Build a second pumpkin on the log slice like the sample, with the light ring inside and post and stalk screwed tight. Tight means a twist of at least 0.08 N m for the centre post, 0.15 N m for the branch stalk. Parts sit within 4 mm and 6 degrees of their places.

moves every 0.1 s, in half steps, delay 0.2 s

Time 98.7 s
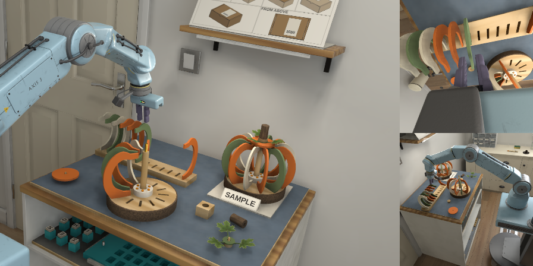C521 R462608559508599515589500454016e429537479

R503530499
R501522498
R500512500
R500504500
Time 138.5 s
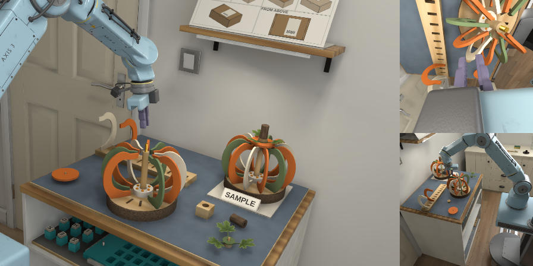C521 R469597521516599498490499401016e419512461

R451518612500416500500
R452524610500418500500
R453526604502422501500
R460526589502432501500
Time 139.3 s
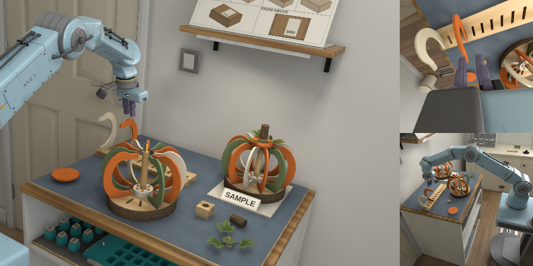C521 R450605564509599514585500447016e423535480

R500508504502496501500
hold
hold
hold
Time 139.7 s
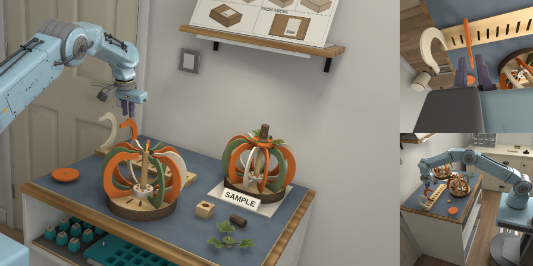C521 R449608567508599515589500454016e423540482

R500508500
R500520500
R501530498
R501534498500502500500
R503530499
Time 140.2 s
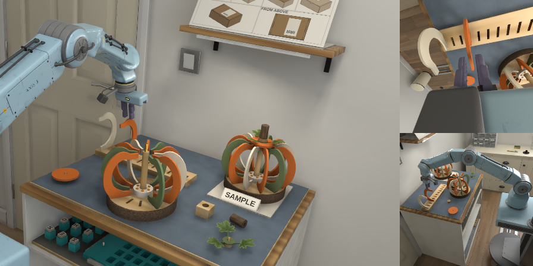C521 R449610567508599515589500454016e423540483

R503522499
R501512498
hold
hold
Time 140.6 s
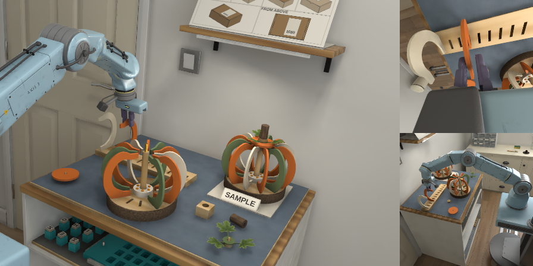C521 R449616566508599515588500453016e424542483

R500498500500500500484
hold
hold
hold
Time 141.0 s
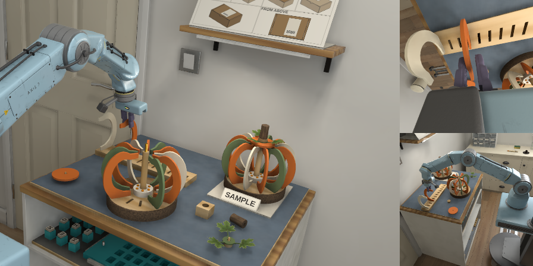C521 R449616566508599515588500453012e424542483

hold
hold
hold
hold
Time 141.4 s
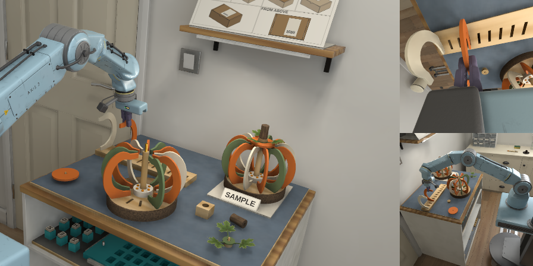C521 R449616566508599515588500453005e424542483

R500486500
R499470497
R491448485500502500500
R482434468500506500500
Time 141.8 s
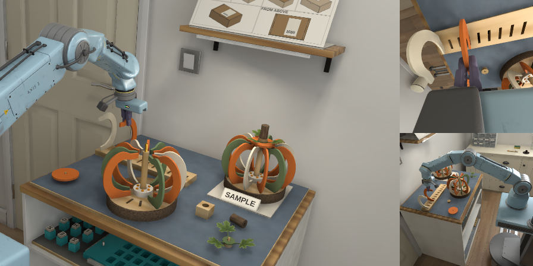C521 R449614566508599515588500453004e424542483

R472420446500512500500
R467412428500516500500e475400434
R475412414500530500500
R493418409497546501500
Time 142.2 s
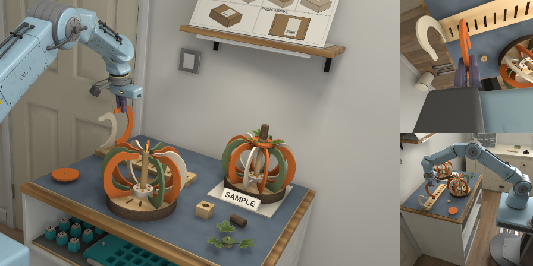C521 R444599557509599515585500447004e420529476

R517430404497566501500
R536440400500584500500
R549450401500592500500
R555456402497596501500
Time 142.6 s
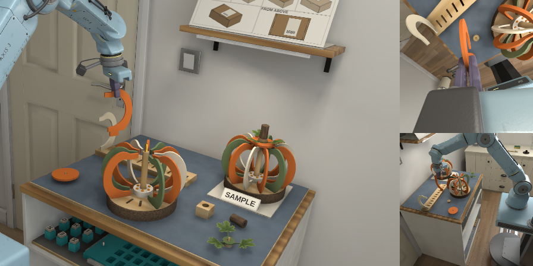C521 R445583537514599510557500418004e414510460

R559460404497596501500
R559460404498598499500
R557458403500598500500
R556458405500596500500
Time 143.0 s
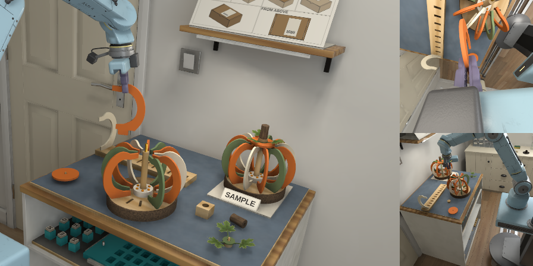C521 R457573516516599498489500401004e410501449

R557460403498598499500
R553468408498596499500
R544496421500586500500
R538530436500576500500
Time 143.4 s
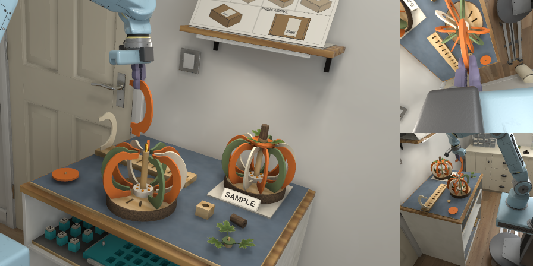C521 R469564495511599487425500434004e410498443

R524572462500556500500
R509604484500536500500
R501622494500526500500
R501620498500522500500
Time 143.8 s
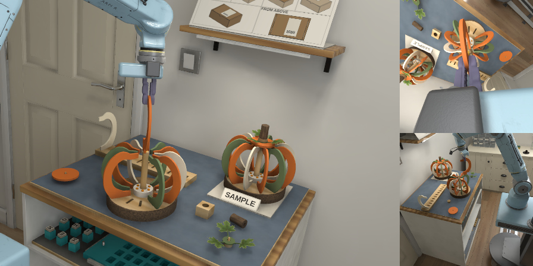C521 R476574483504599484402500478004e413498443

R500604500500518500500
R499584502500512500500
R497562501500506500500e519520522
R498544499
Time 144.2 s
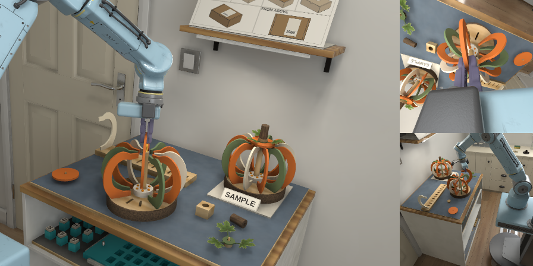C521 R476598483501598483400500494004e417505453

R501526498
R500514500
hold
hold
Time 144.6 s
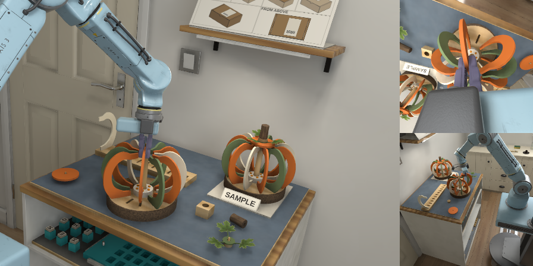C521 R476607483501598483400500496004e420509457

hold
R500506500500502500500
R499512502500504500500
R499518502
R500518500
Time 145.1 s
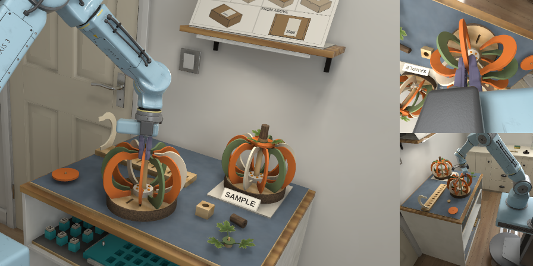C521 R476608483500599483400500497004e420509457

R501520498
R500520500
R500512500
hold
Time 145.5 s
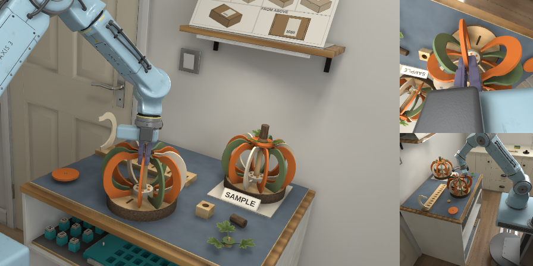C521 R476612483500599483400500498004e421511459

hold
R502500501500500500510
hold
R500498500
R500494500
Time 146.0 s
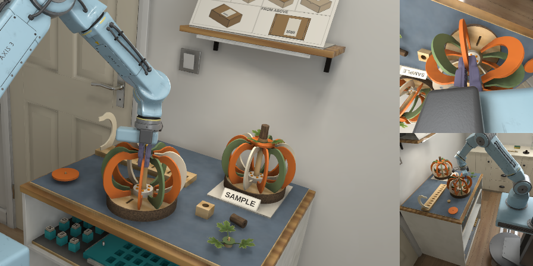C521 R476613483500599483400500498006e422512460

R502478501
R502462501
R498450504500496500500
R493446515500488500500
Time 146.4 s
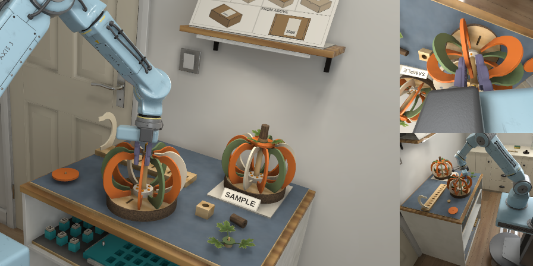C521 R476611483500599483400500497016e421511459

R483460538500470500500
R471478564500450500500
R458486588500430500500
R449486602500418500500
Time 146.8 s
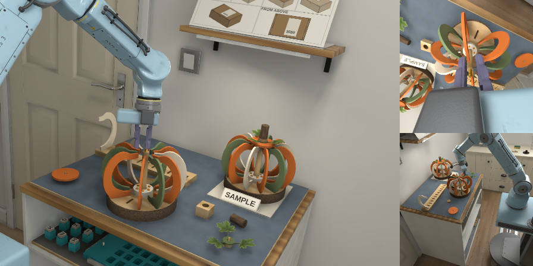C521 R474601487502599483401500486016e418507455

R446486609500412500500
R443488615500408500500
R443494615500408500500
R443498615500408500500
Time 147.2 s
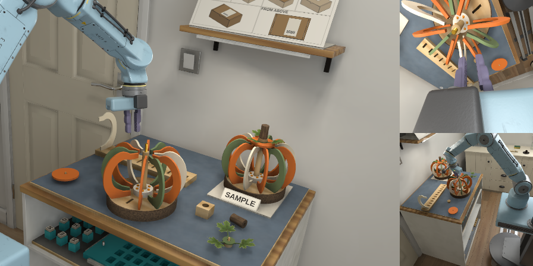C521 R464598508511599487426500433016e413509459

R444504613500410500500
R443510615502410501500
R441516616502408501500
R442522614502408501500
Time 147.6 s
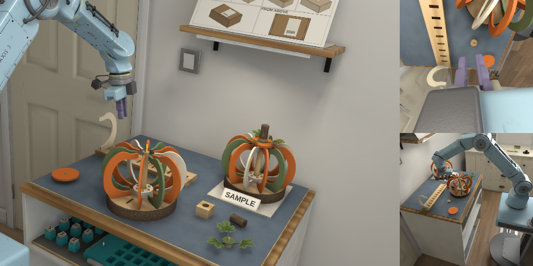C521 R451597533517599497486499401016e412515467

R442526612501410498500
R446528609501414498500
R451524594502426501500
R460522578502438501500
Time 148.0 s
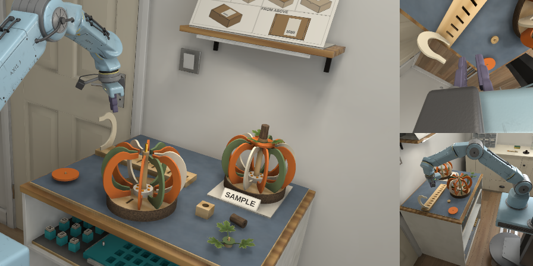C521 R438601558515599508553499415016e413528478

R471518555502454501500
R482516534500472500500
R493510516500486500500
R498508505
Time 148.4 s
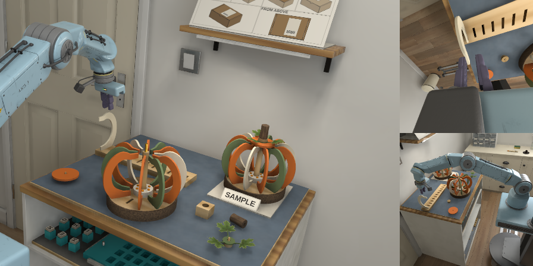C521 R429606575509599514586500448016e413545488

R500504500
hold
hold
R503510499
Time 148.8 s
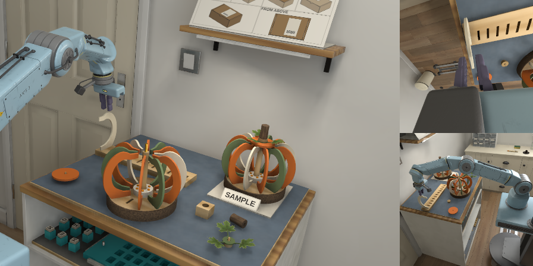C521 R428607577508599515589500454016e412548490

R503520499
R503532499
R501536498
R503530499
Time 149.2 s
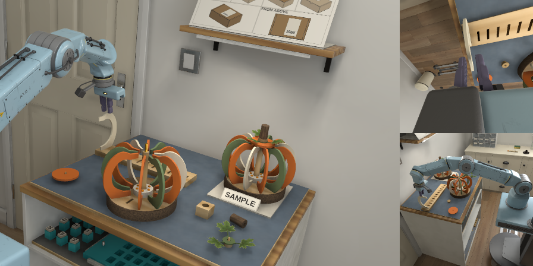C521 R428610577508599515589500454016e413549490

R503522499
R500510500
hold
hold
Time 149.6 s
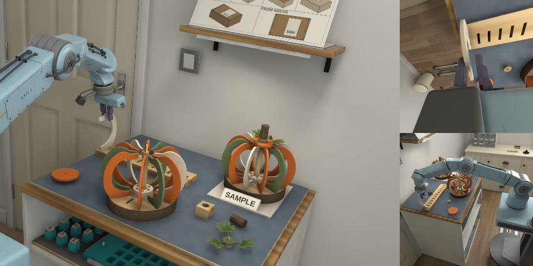C521 R429616577508599515589500454016e414550490

R500500500500500500484
hold
hold
hold
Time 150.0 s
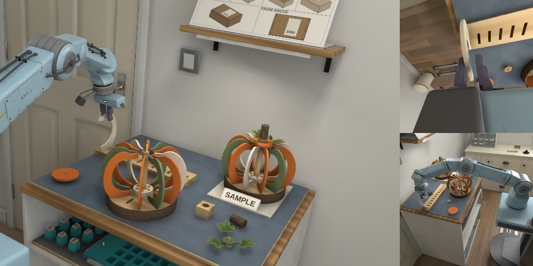C521 R428616577508599515589500454013e413551490

hold
hold
hold
hold
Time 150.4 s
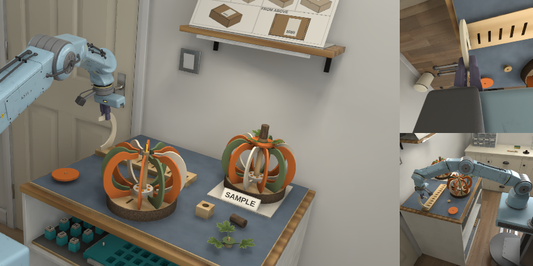C521 R428616577508599515589500454005e413551490

R500486500
R499468497
R492448483500504500500
R483434466500508500500
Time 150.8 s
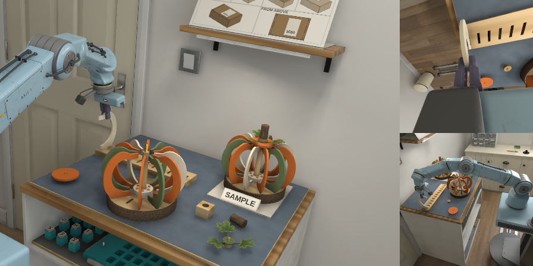C521 R428614577508599515589500454005e413550490

R472418446500514500500
R467412428500520500500e481390434
R479412411500538500500e480388423
R498420403498556499500
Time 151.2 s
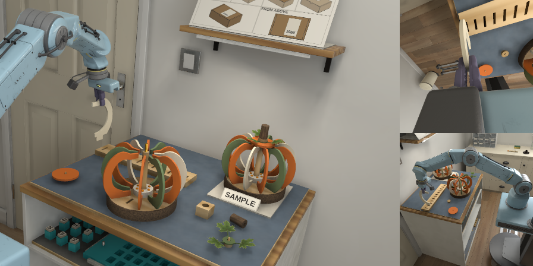C521 R424599568509599514585500447005e411535483

R522440402497576501500
R543458405499590502500
R557468409500596500500
R559472413498598499500
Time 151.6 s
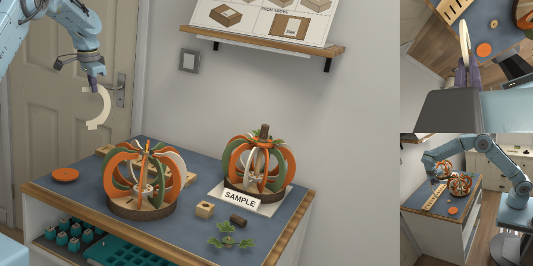C521 R425584547514599509551500414005e406514467

R559474413497600501500
R559476413499600502500
R559476413500600500500
R559476413498600499500
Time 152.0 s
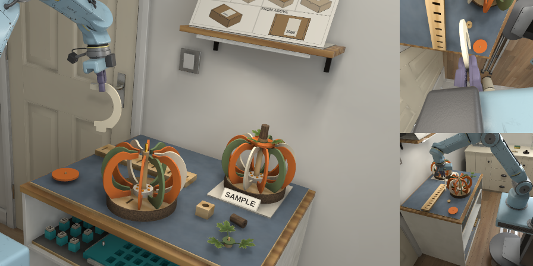C521 R438578528516599497480500402005e404505457

R557474414498600499500
R557474414500598500500
R556474416500598500500
R556476416500598500500
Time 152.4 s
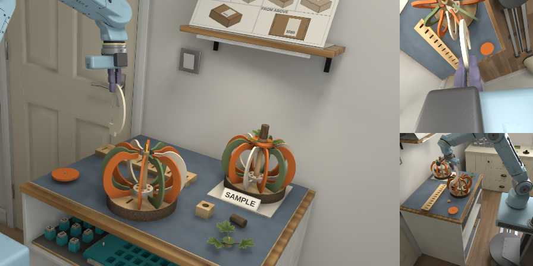C521 R451572509510599486418500442005e404501450

R554488419500596500500
R550506424500590500500
R540542441500572500500
R526576461500550500500
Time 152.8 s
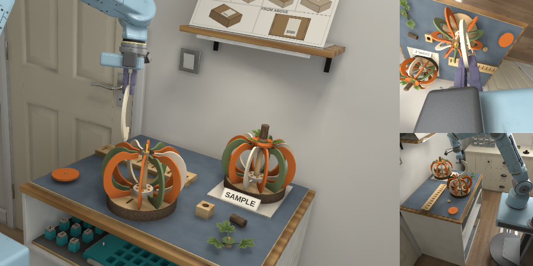C521 R463569491498599484401500512005e407498445

R512604483498528499500
R502618495500514500500e523530541
R500608500500506500500e523530537
R500588500
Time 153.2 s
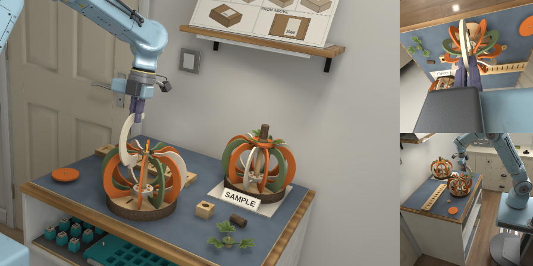C521 R468587484492599485410500544005e411501449

R499564502
R498548499
R500528500
R500512500
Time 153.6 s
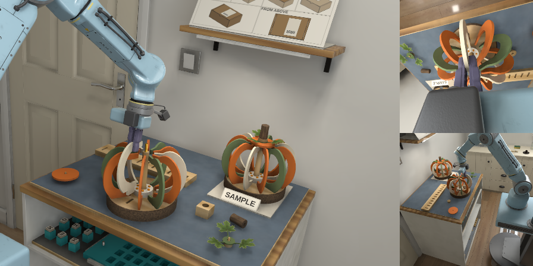C521 R467605484492599485411500546005e415507456

R500504500
R500502500500502500500
R500500500
R500498500500500500500
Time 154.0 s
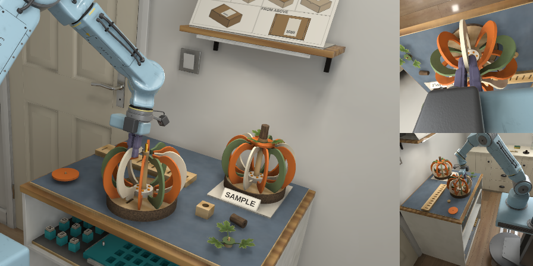C521 R467608484492599485411500546005e416509458

hold
R500500500
R500504500
R500510500
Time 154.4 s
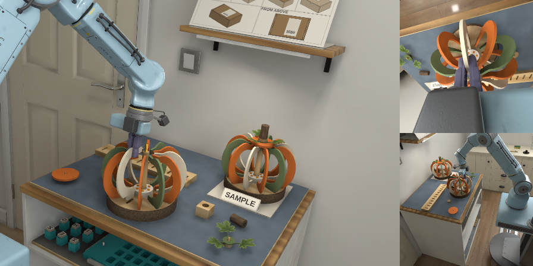C521 R468607484492599485411500547005e416509458

R501516498
R500518500
R500520500
R500520500
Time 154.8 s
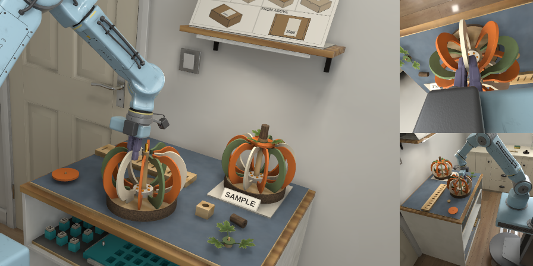C521 R468610484492599485411500547005e417510459

R500516500
hold
hold
R500502500500500500510
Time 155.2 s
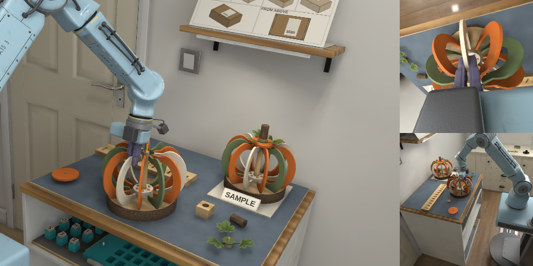C521 R468614484492599485411500546005e418511461

R500500500
hold
R501498498
R503494499
